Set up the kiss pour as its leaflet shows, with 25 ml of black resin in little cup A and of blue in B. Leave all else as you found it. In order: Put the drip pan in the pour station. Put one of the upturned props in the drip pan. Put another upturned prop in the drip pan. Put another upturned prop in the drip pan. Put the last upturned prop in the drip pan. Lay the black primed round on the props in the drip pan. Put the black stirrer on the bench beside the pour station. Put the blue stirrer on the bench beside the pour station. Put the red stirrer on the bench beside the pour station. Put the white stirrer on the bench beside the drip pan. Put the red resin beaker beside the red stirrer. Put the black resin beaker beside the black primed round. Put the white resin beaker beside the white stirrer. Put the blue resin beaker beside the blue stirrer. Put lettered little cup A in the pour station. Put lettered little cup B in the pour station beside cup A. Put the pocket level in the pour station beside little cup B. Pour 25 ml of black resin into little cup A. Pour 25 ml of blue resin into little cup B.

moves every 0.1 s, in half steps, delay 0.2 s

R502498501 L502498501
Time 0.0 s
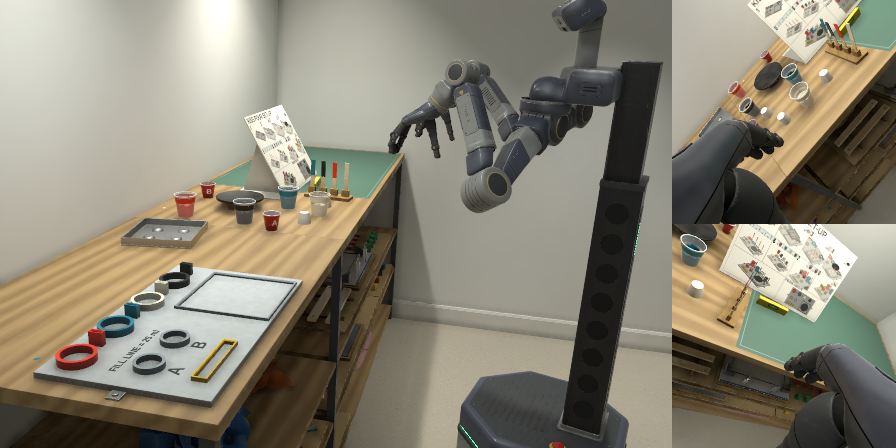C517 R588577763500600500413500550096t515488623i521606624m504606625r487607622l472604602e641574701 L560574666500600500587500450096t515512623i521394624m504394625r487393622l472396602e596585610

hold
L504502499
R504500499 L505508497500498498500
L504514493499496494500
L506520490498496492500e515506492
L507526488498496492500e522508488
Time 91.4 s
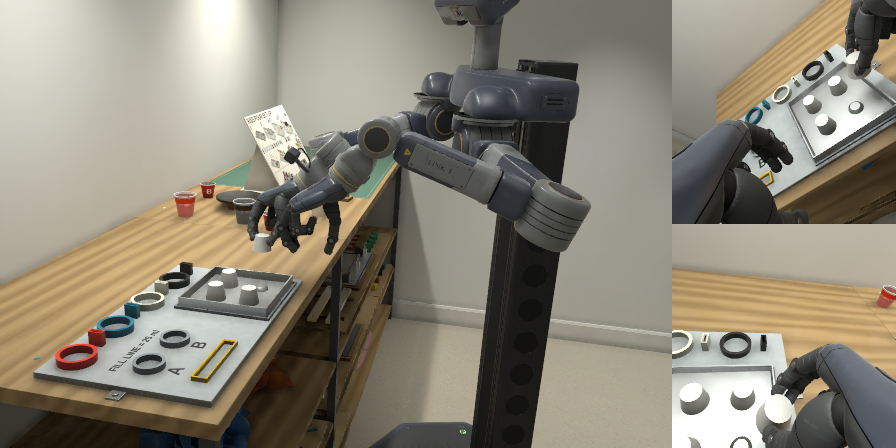C517 R469607567473590467424501565027t516523624i524565625m507566625r490543557l478542551e503572646 L497592517500600500598500479046t515484625i524422626m507423626r490459566l479461560e591565489

R502546485498516500500t501511498
R502520500t501509499m500497500
R503502503500502500500t500507499i499496499m500498500
R502498501t500506499
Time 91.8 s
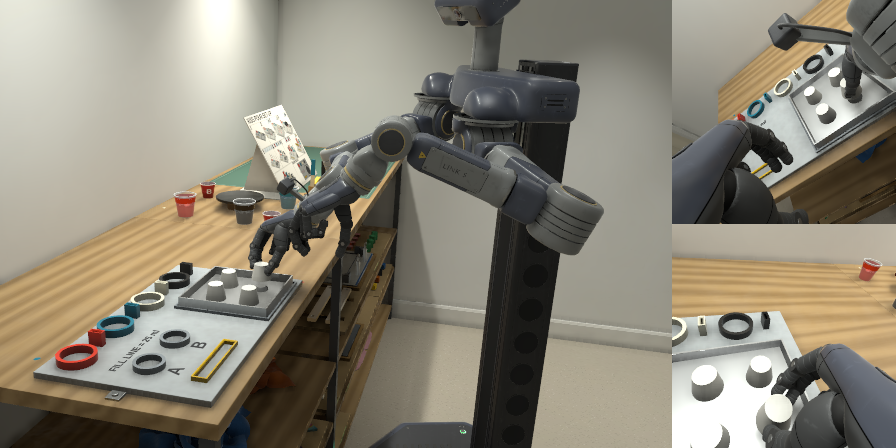C517 R469619559468590472436501577027t516524624i524565625m506566625r490543556l478542551e511575629 L500592514500600500598500479046t515484625i524422626m507423626r490459566l479461560e596567490

hold
Rm500497499
R500504502502500500500
R498516500507500496500
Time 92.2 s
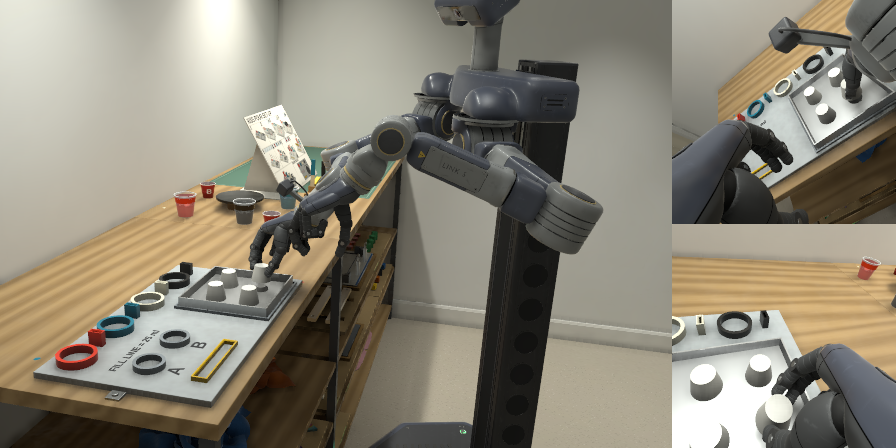C517 R469619559468591472436501577027t515524624i524565625m506566625r490543556l478542551e512575629 L500592514500600500598500479046t515484625i524422626m507423626r490459566l479461560e596567490

R500522500509500496500e511494479
R502522500e509500487
R502516501e505504495
hold
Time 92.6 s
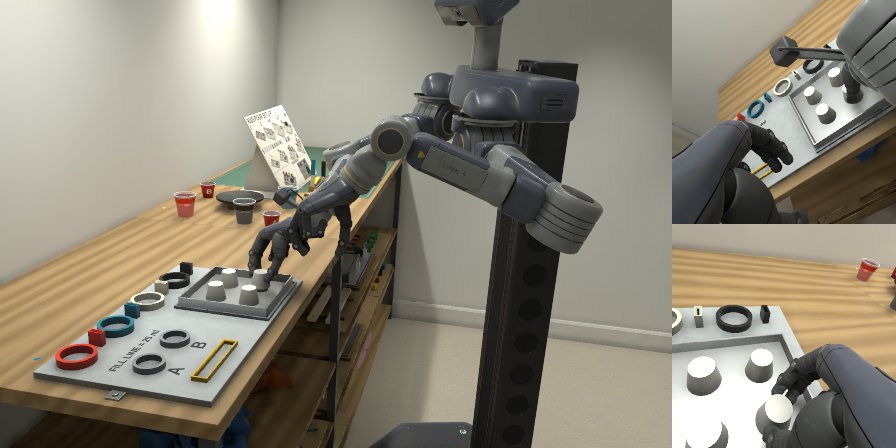C517 R469622558470592477436498577027t515524624i524565625m506566625r490543556l478542551e513575626 L500592514500600500598500479046t515484625i524422626m507423626r490459566l479461560e596567490

R501500504
hold
hold
Rt500504499i500498499m500499499
Rt500499500i500499500m500499500
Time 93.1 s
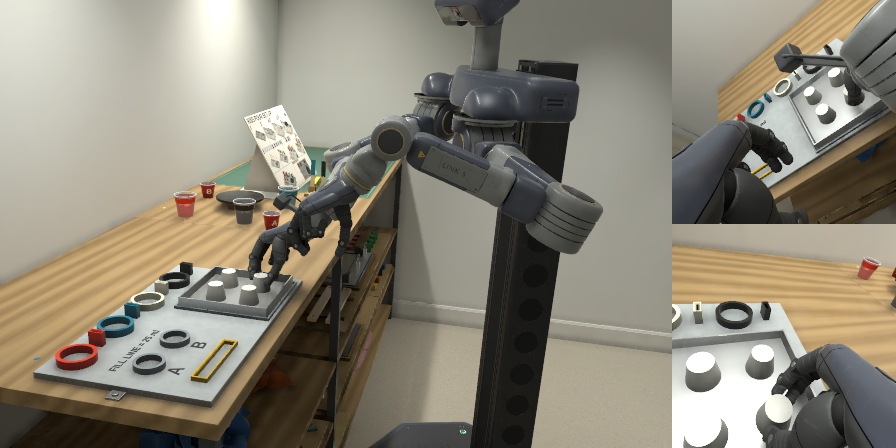C517 R469624559470592477436498577027t515524624i524565625m506566625r490543556l478542551e513575626 L500592514500600500598500479046t515484625i524422626m507423626r490459566l479461560e596567490

Rt500498500i500502500m500502500
Rt500497500i500503500m500503500
Rt500496500i500504500m500505500
Rt500493500i500510500m500510500r500499502l500499501
Rt500496500r500500504l500500503
Rr500499505l500499504
Rr500499503
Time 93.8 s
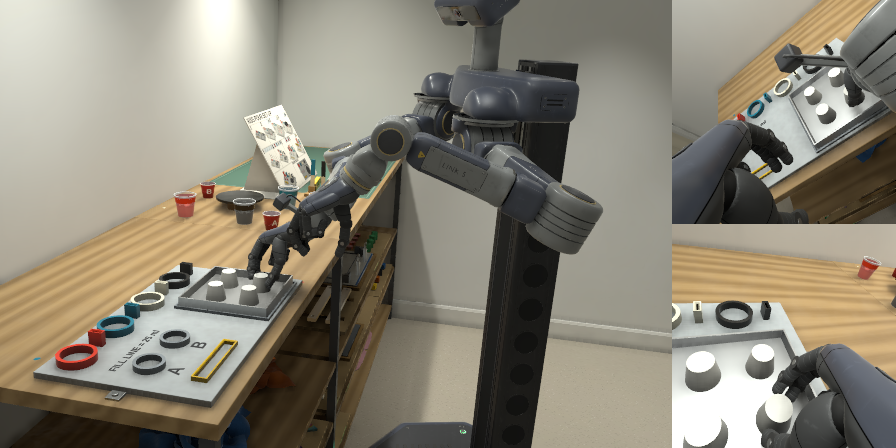C517 R469624559470592477436498577037t515519624i524570626m506571625r490543556l478542551e513576626 L500592514500600500598500479046t515484625i524422626m507423626r490459566l479461560e596567490

Rr500497504l501498505
Rr500498504
Rr500499505
R503480503r500500502l500500502
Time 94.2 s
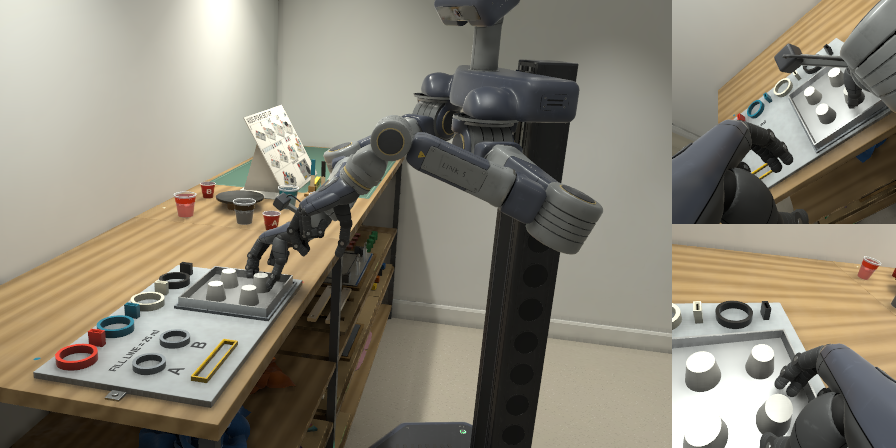C517 R469624559470592477436498577046t515516624i524577625m506577625r490541561l478540556e513576626 L500592514500600500598500479046t515484625i524422626m507423626r490459566l479461560e596567490

R501448506502496500500r500500502
R504428526505488497500
R508426558511478493500l501500500
R511436586513474493500e452482588
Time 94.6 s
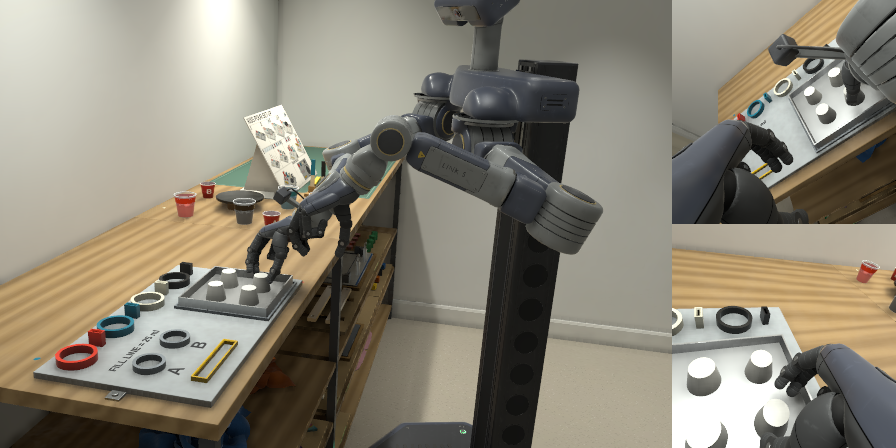C517 R469619559470593477435498576046t515516624i524577625m506577625r490540565l478539559e512574627 L500592514500600500598500479046t515484625i524422626m507423626r490459566l479461560e596567490

R515450599513472493500e457486599
R515460603513472493500e466492603
R516466605513474493500e476494603
R516470605513476493500e482480608
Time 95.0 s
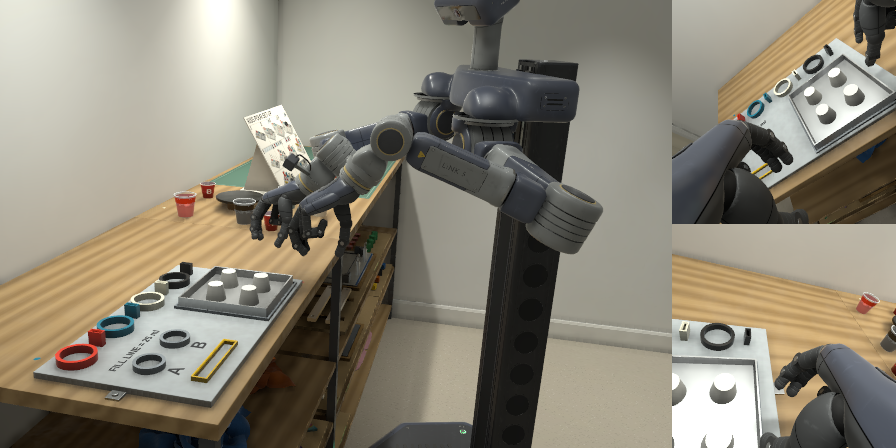C517 R471605575478596480422496563046t515516624i524577625m506577625r490540566l479539559e503570645 L500592514500600500598500479046t515484625i524422626m507423626r490459566l479461560e596567490

R516472607513478493500e485450615
R517476609513478493500e494428617
R517478609511478493500e508420624
R517480609510480491500e524412622 Le498500499
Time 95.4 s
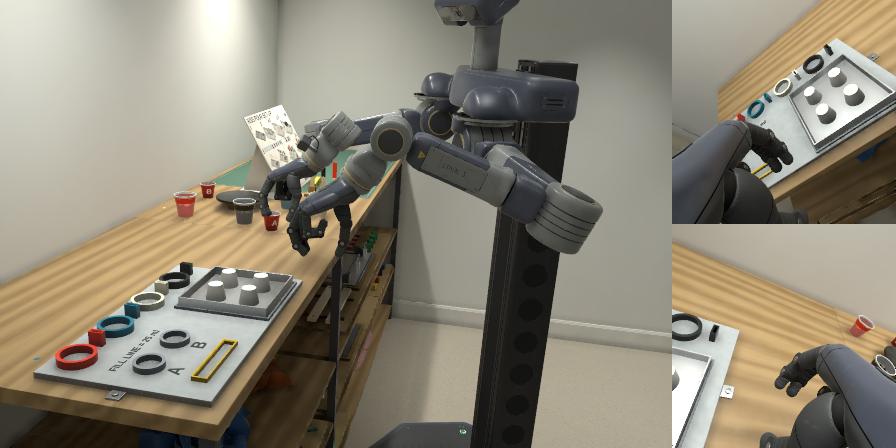C517 R475598601487598486411495545046t515516624i524577625m506577625r490540566l479539559e498560676 L500592514500600500598500479046t515484625i524422626m507423626r490459566l479461560e596567490

R517482609510480491500e541424622
R519486609511480493500e553456614
R519486609509482494500e565482612
R517488609507484494500e577500611
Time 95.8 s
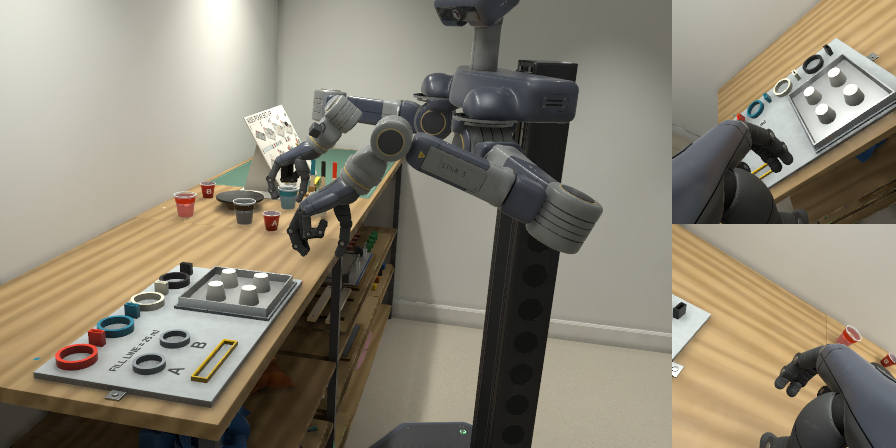C517 R479594625494600492405497530046t515516624i524577625m506577625r490540566l479539559e507545702 L500592514500600500598500479046t515484625i524422626m507423626r490459566l479461560e596567490

R515490610507484496500e590506605
R515494601507486496500e592508588
R513496585505488497500e588508571
R510496557503492497500
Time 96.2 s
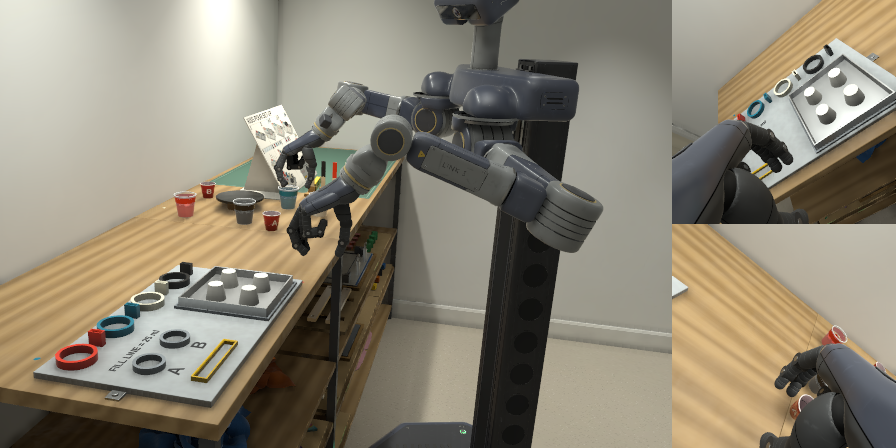C517 R483592649498600498401499517046t515516624i524577625m506577625r490540566l479539559e525546725 L500592514500600500598500479046t515484625i524422626m507423626r490459566l479461560e596567490

R506498525
hold
hold
hold
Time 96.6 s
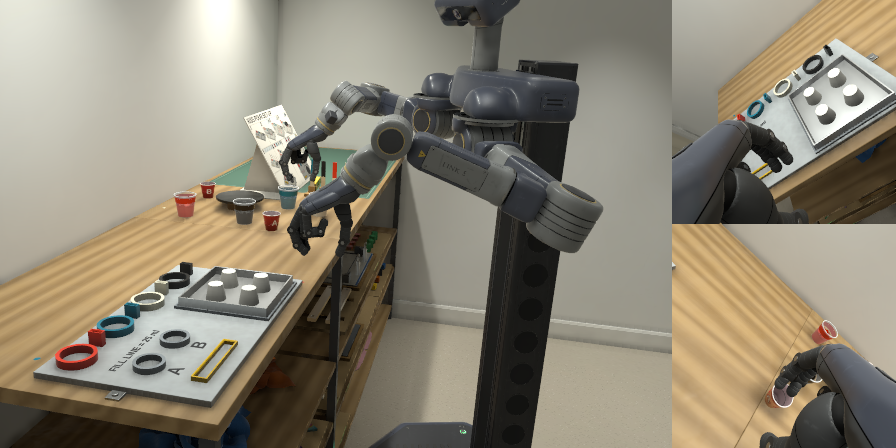C517 R484591659500600500401500512046t515516624i524577625m506577625r490540566l479539559e534547731 L500591515500600500598500479046t515484625i524422626m507423626r490459566l479461560e596567490

L502498501 B500498495
B499492481
B498484463
B497479451
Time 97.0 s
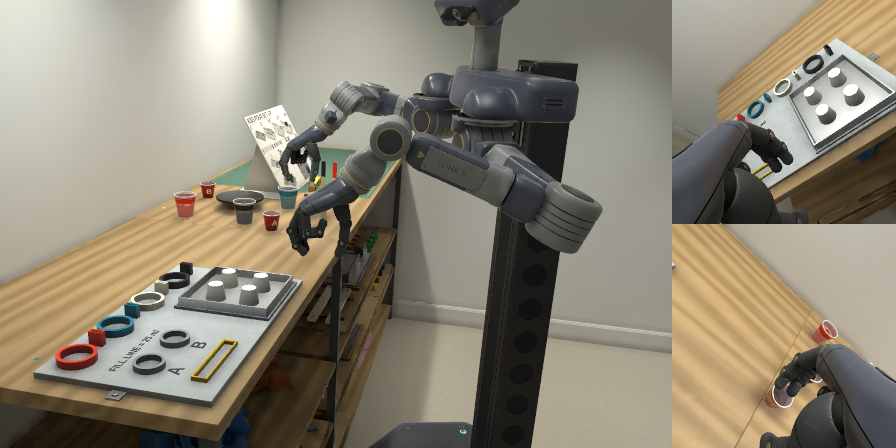C517 R484592659500600500401500513046t515516624i524577625m506577625r490540566l479539559e534547731 L500592515500600500598500479046t515484625i524422626m507423626r490459566l479461560e595567490

B497478449
B497481457
B498488474
B500495487
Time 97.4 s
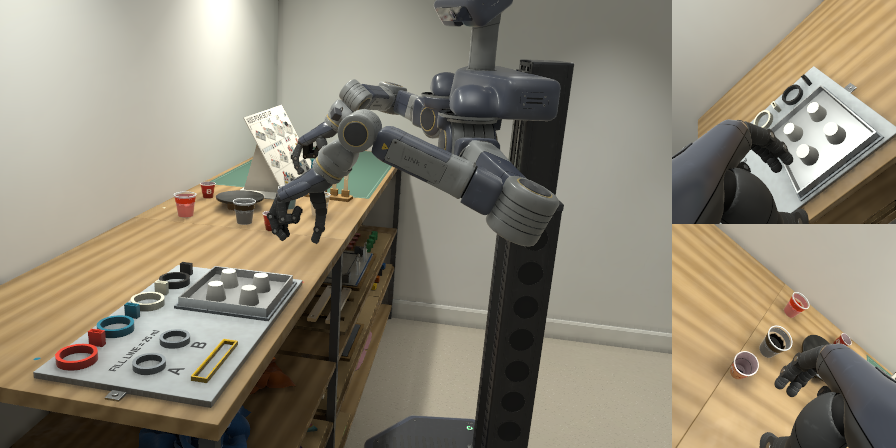C517 R493592686500600499404500528046t515516624i524577625m506577625r490540566l479539559e555547750 L487591541500600500593500464046t515484625i524422626m507423626r490459566l479461560e576567502

B501494483
B501487467
B501480452
B501477447
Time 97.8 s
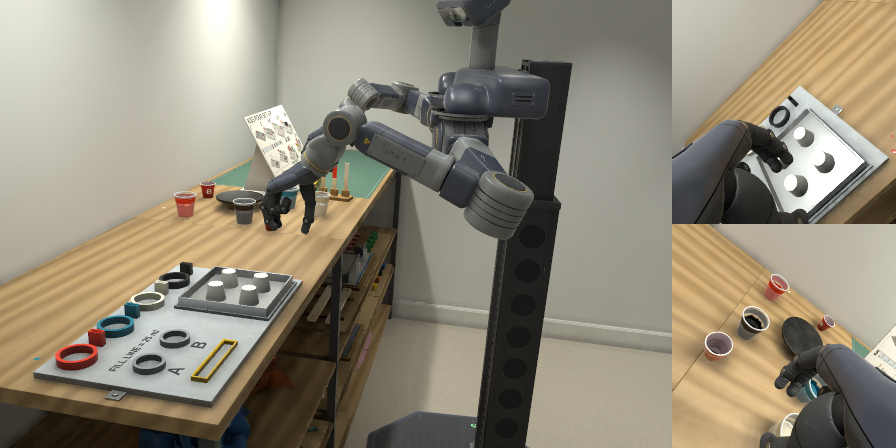C517 R497591692500600500405500532046t515516624i524577625m506577625r490540566l479539559e560547753 L483592548500600500592500460046t515484625i524422626m507423626r490459566l479461560e572567505

B501479454
B501486469
B500494485
B501495486
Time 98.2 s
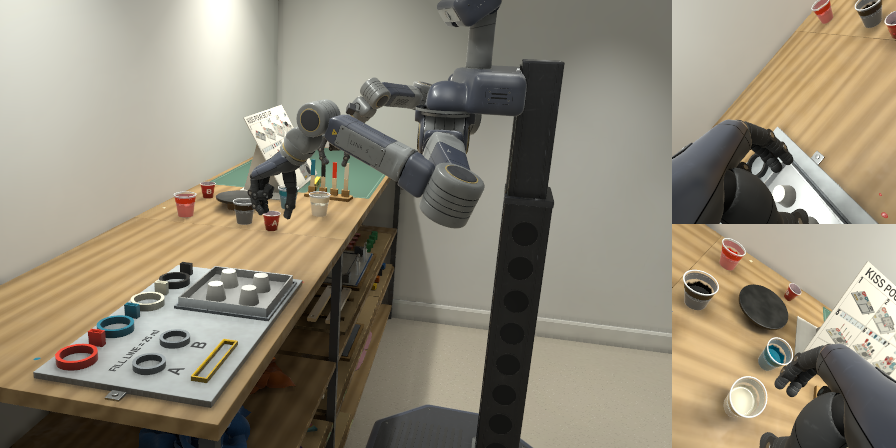C517 R508592717500600499411501546046t515516624i524577625m506577625r490540566l479539559e580547767 L474591576500600500585500447046t515484625i524422626m507423626r490459566l479461560e555566519

B503489472
B505482455
B505478448
B505478452
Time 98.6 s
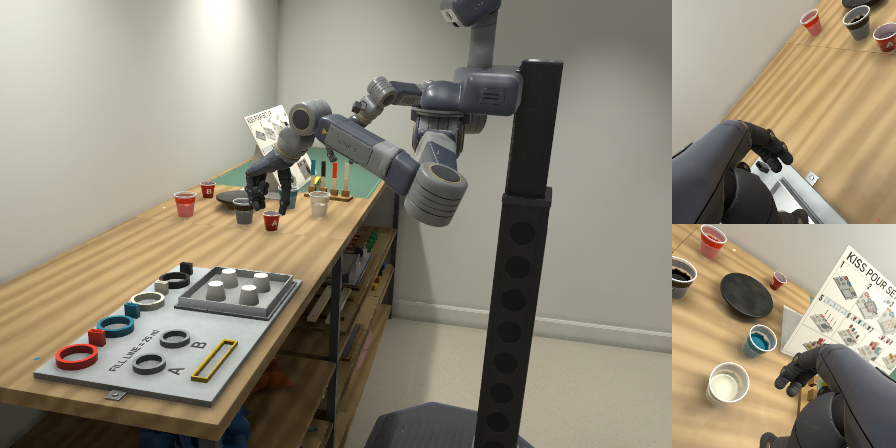C517 R514591723500600501414500551046t515516624i524577625m506577625r490540566l479539559e588547771 L470592585500600501581500442046t515484625i524422626m507423626r490459566l479461560e549567526

B504484465
B502493484
hold
hold
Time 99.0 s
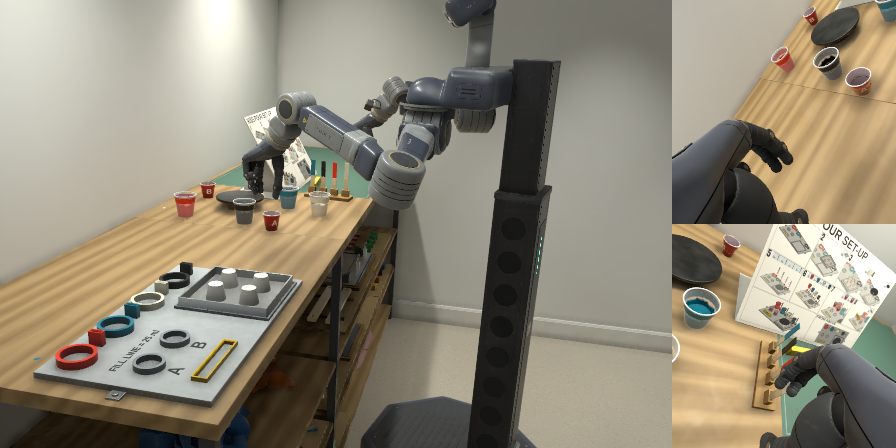C517 R529592747500600499423501563046t515516624i524577625m506577625r490540566l479539559e609547781 L466591617500600499572499430046t515484625i524422626m507423626r490459566l479461560e534567544

hold
hold
hold
hold
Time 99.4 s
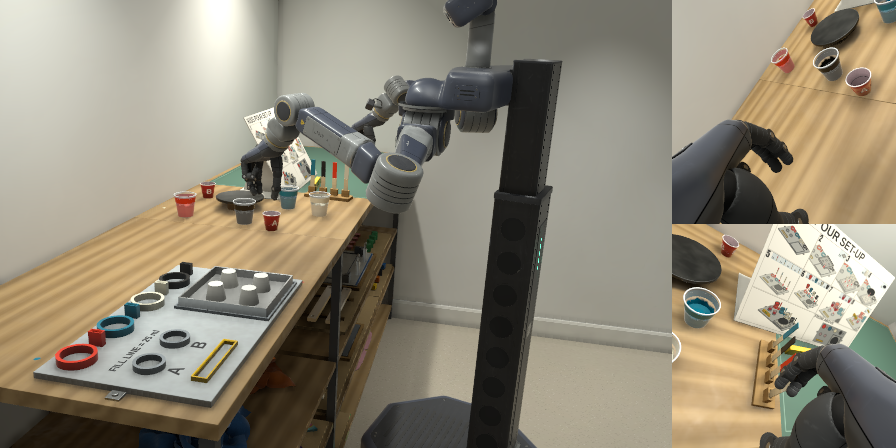C517 R528591744500600500423500563046t515516624i524577625m506577625r490540566l479539559e608547780 L465592614501600501572500431046t515484625i524422626m507423626r490459566l479461560e534567543

hold
R501498498
hold
L501498504500502500500t500503500i500497500m500497500
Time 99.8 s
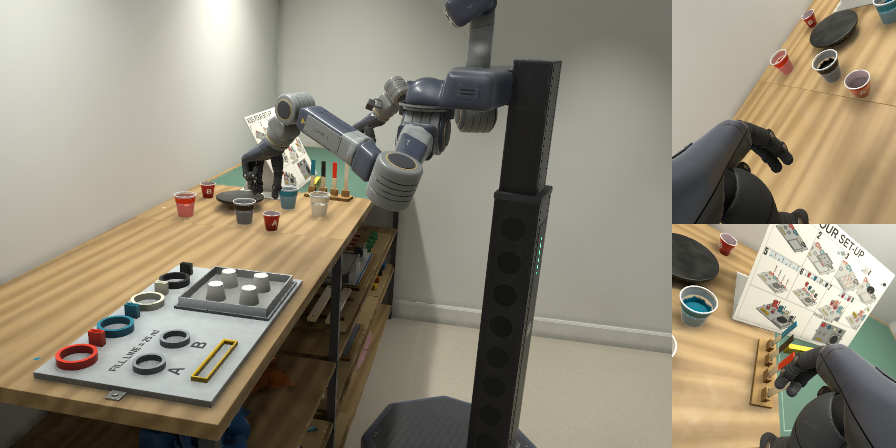C517 R528592745500600500423500563046t515516624i524577625m506577625r490540566l479539559e609547780 L465592615500600500572500430046t515484625i524422626m507423626r490459566l479461560e534567543

L499498527497512497500t500505500i500495500m500495500
L493500553492524494500
L488502577487538491500
L488502592483548488500
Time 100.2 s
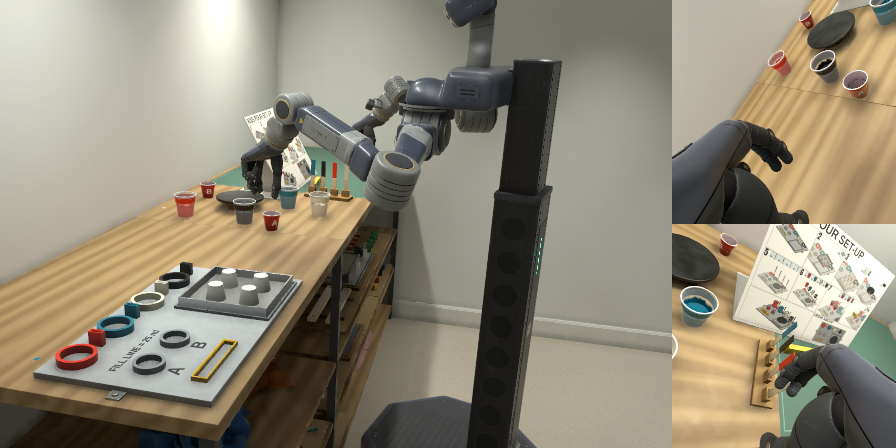C517 R528591745500600500423500563046t515516624i524577625m506577625r490540566l479539559e609547780 L465591617501600499569499428051t515486625i524420626m507420626r490459566l479461560e531566544

R502500500 L488502594481550488500e389458575
L489500589480552493500e400458585
L492500584480552495500e415466587
L494502582479552497500
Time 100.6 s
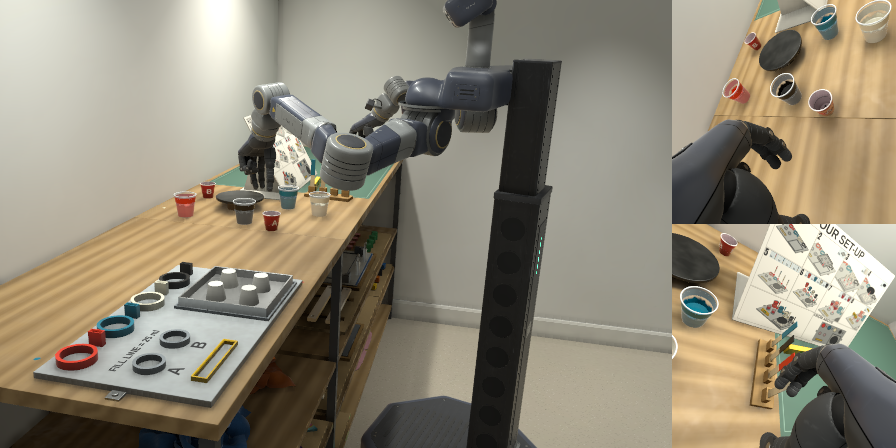C517 R528592745500600500423500563046t515516624i524577625m506577625r490540566l479539559e609547780 L462592637507598483537482409056t515489625i524418626m507418626r490459566l479461560e503556561

L495502578479552499500
L494504576477552500500
L496502575478552503500
L496502573479552505500e467476607
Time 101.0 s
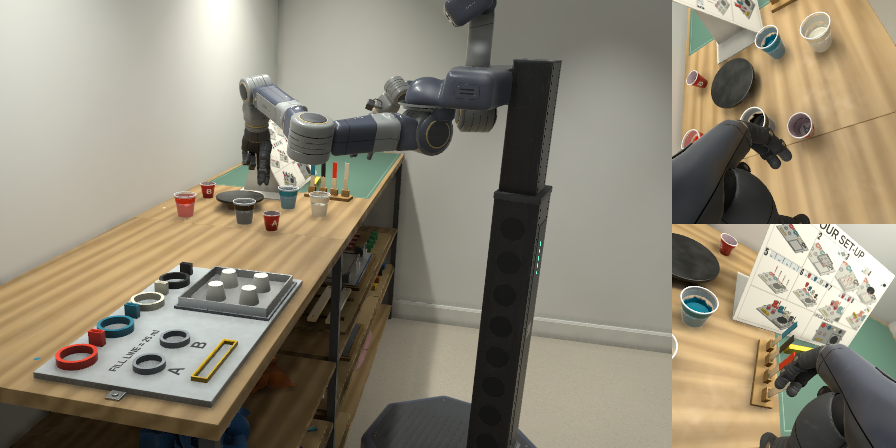C517 R528592745500600500423500563046t515516624i524577625m506577625r490540566l479539559e609547780 L460593652501595468503468405056t515489625i524418626m507418626r490459566l479461560e491552577

L497504569479552507500e477476605
L498504566480552509500e486484600
L498504565482552511500e493486597
L497506563483552513500e500488591
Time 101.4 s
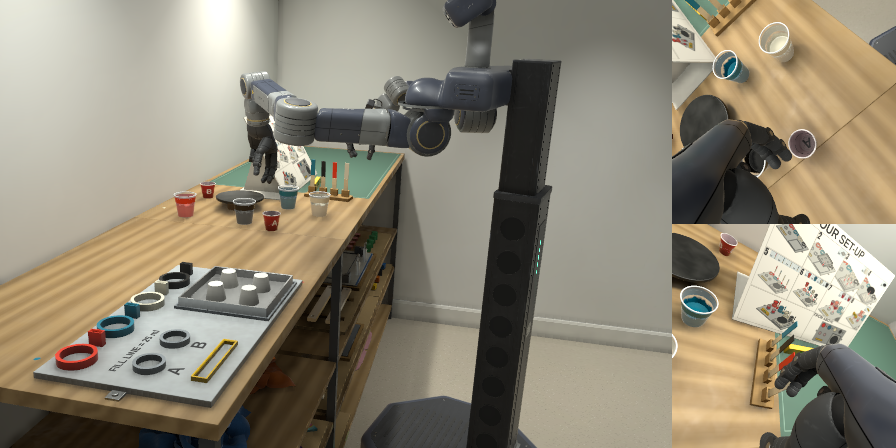C517 R528592745500600500423500563046t515516624i524577625m506577625r490540566l479539559e609547780 L457593670480587454465450421056t515489625i524418626m507418626r490459566l479461560e483546606

L499508560483552515500e506490581
L498508558485552516500e508494574
L499508554488552517500e510494564
L499508552488552519500
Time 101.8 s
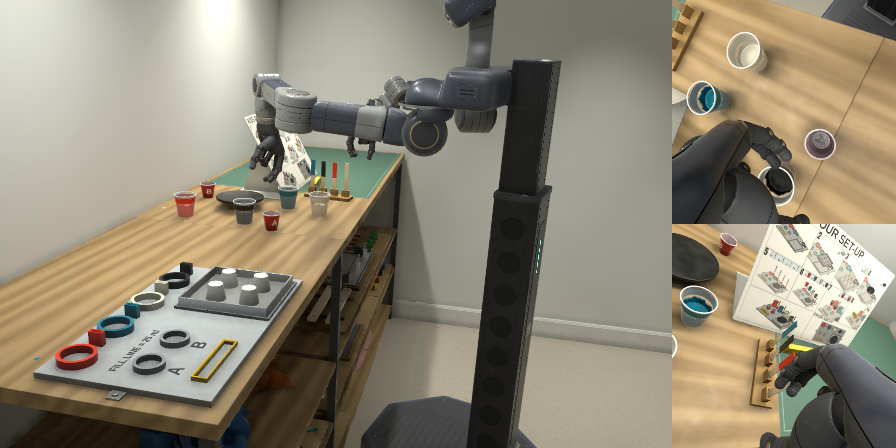C517 R528592746500600500423500563046t515516624i524577625m506577625r490540566l479539559e609547780 L455595684454577456444436448056t515489625i524418626m507418626r490459566l479461560e484544624

L498510550491552521500
L498512548493552520500
L499512544495552522500
L498512542498554523500e502498510
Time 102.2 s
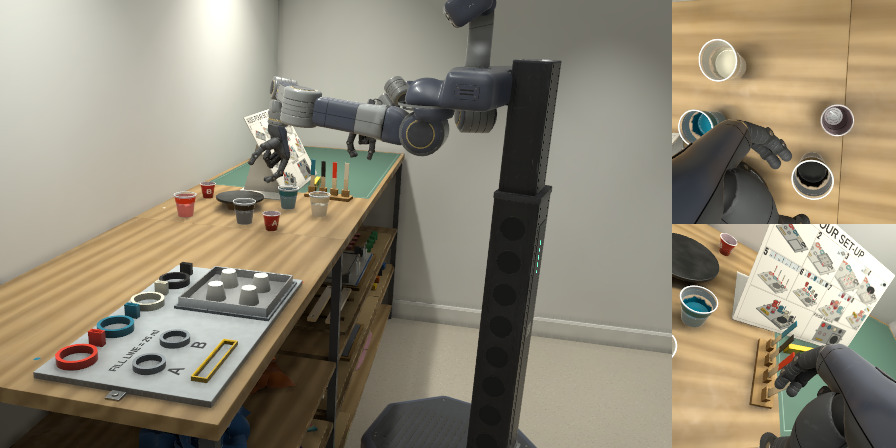C517 R528592746500600500423500563046t515516624i524577625m506577625r490540566l479539559e609547780 L453597697429565474439424477056t515489625i524418626m507418626r490459566l479461560e486544634

L497514538500554523500e500496500
L497516536501552522500
L496520532503552522500
L494524526505552521500
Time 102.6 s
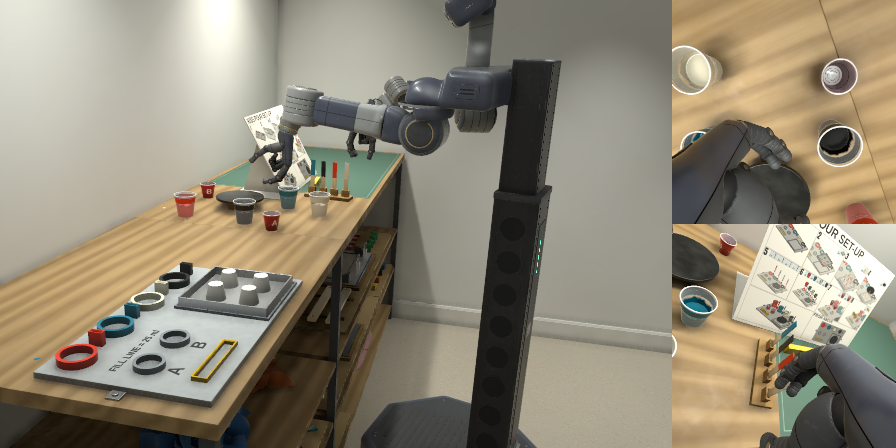C517 R528592746500600500423500563046t515516624i524577625m506577625r490540566l479539559e609547780 L452599707415553500447415500056t515489625i524418626m507418626r490459566l479461560e486543635

L494530518507552521500
L497532511509550518500
L499520504507532511500e494508468
Le498502492
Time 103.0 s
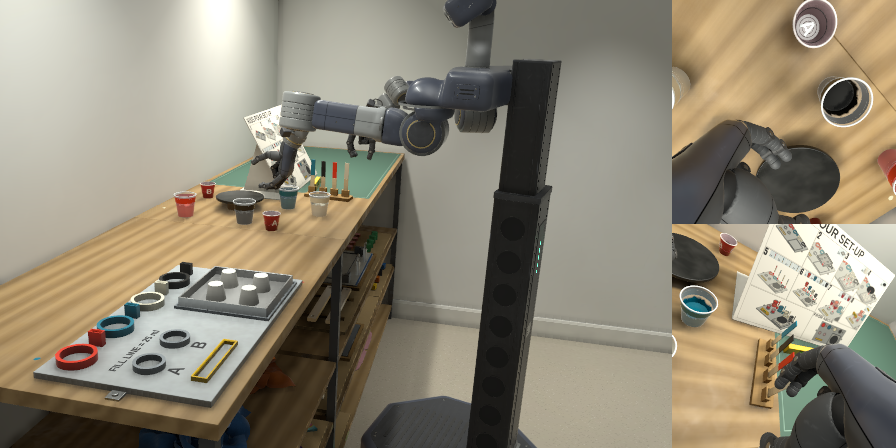C517 R528592746500600499423500563046t515516624i524577625m506577625r490540566l479539559e609547780 L451605715416536540468407516056t515489625i524418626m507418626r490459566l479461560e483548626

hold
L501500498500500500500
hold
Lt501494500i498494500m498496500
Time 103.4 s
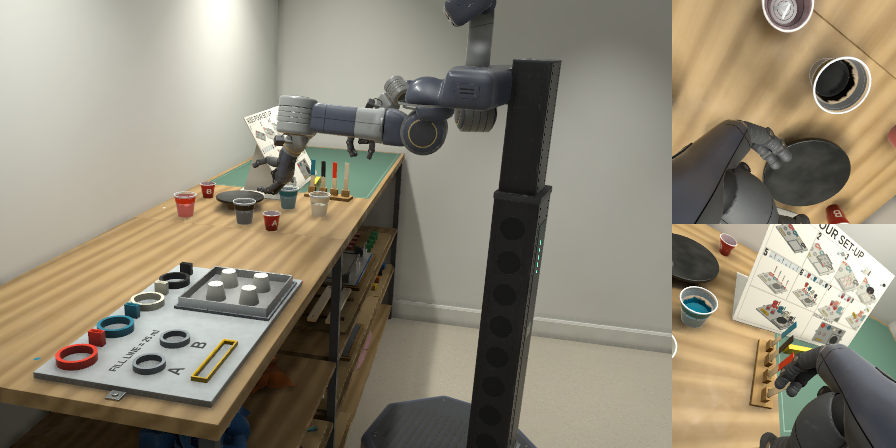C517 R528592746500600499423500563046t515516624i524577625m506577625r490540566l479539559e609547780 L451606716419533549472405517056t515489625i524418626m507418626r490459566l479461560e483548624

Lt501491501m498494501
Lt500490500i498494500
Lt500488499i498494500m499494501
Lt501488499m499496500
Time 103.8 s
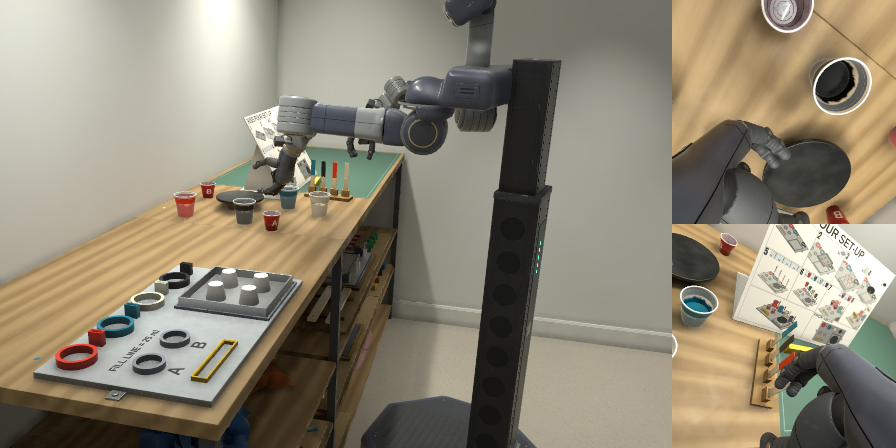C517 R528592745500600500423500563046t515516624i524577625m506577625r490540566l479539559e609547780 L451607716419533549472405517055t516483625i522412626m505413626r490459566l479461560e483548624

Lt502489498i499495499m499496499
Lt502489498i500496499m500497499
Lt502489497m500496499
Lt502490497i500499500m500496499
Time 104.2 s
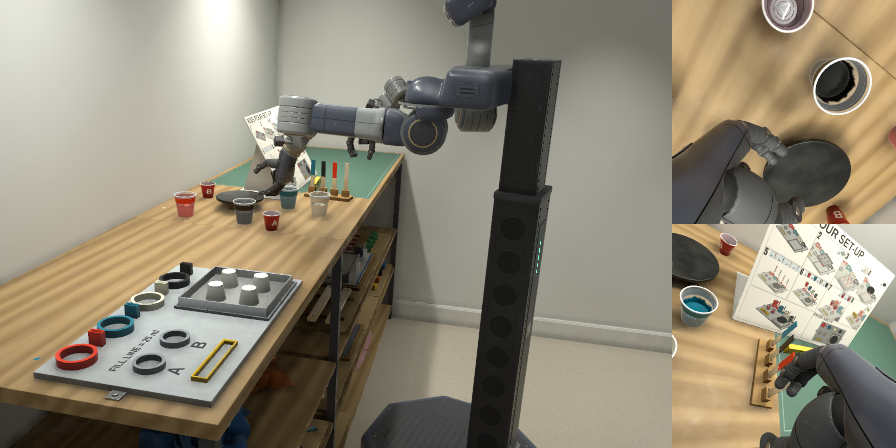C517 R528592746500600500423500563046t515516624i524577625m506577625r490540566l479539559e609546780 L451607716419533549472405517047t517470624i521407626m504408626r490459566l479461560e483548624

Lt502490497
Lt501490497m500499500
Lt501490497i500499500
Lt501491496
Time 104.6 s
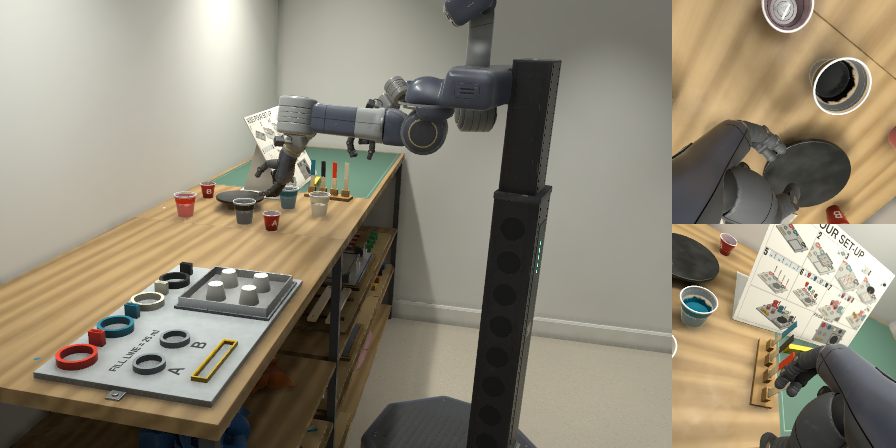C517 R528592746500600500423500563046t515516624i524577625m506577625r490540566l479539559e609546780 L451607716419533549472405517039t519459621i521405625m504404625r490459566l479461560e483548624

Lt502491496
Lt502491496
Lt502492497
L499498496t501493497
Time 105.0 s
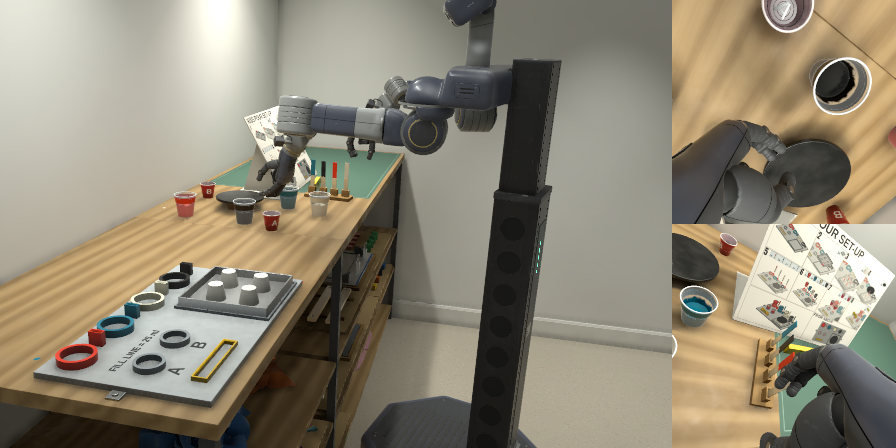C517 R528592746500600500423500563046t515516624i524577625m506577625r490540566l479539559e609546780 L451607716419533549472405517027t521446616i521404625m504404625r490459566l479461560e483548624

Lt501493496
Lt501494497
hold
hold
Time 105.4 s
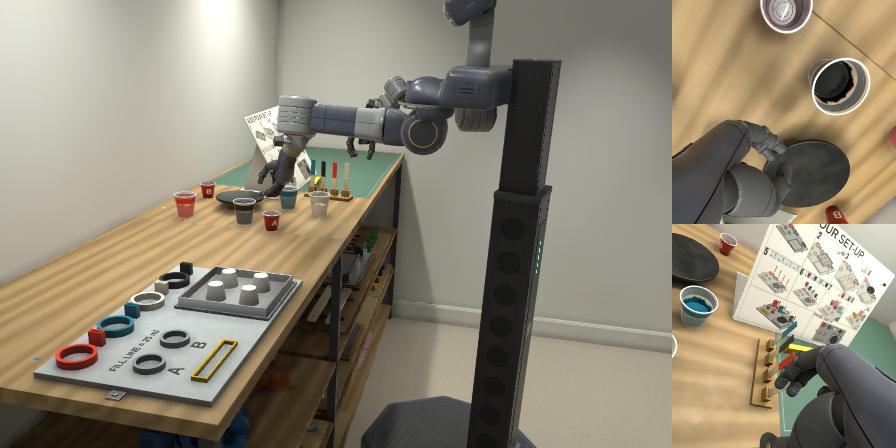C517 R528592746500600500423500563046t515516624i524577625m506577625r490540566l479539559e609546780 L450607716419533549472406517018t522437612i521404625m504404625r490459566l479461560e483548624

L501510498
L503524497
L503534497
L501540498
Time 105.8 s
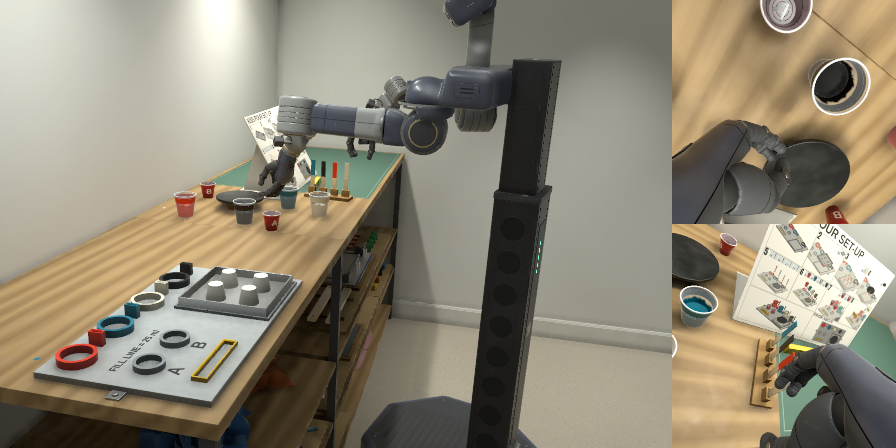C517 R528592746500600500423500563046t515516624i524577625m506577625r490540566l479539559e609546780 L450607716419533549472406517015t523434611i521404625m504404625r490459566l479461560e483548624

L500540498
L498532500
L491520504e502508516
L484508508
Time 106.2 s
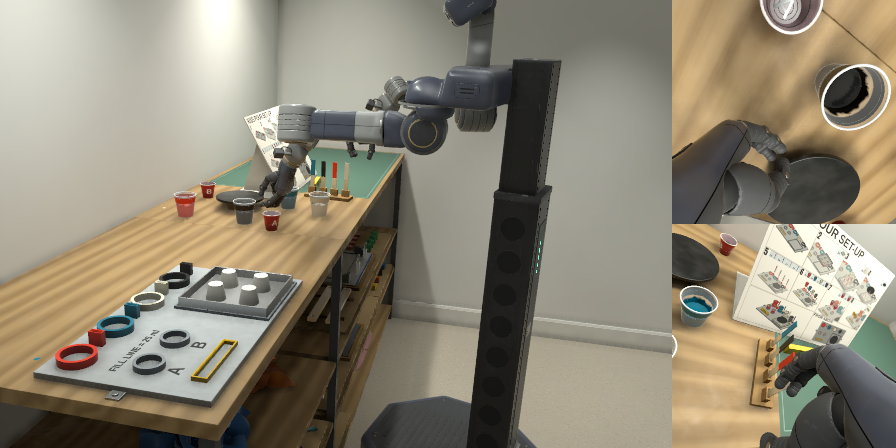C517 R528592746500600500423500563046t515516624i524577625m506577625r490540566l479539559e609546780 L450616716419533549472405517015t523434611i521404625m504404625r490459566l479461560e483553625

L480500511500500502500
L480498511
L480498511
L482498511
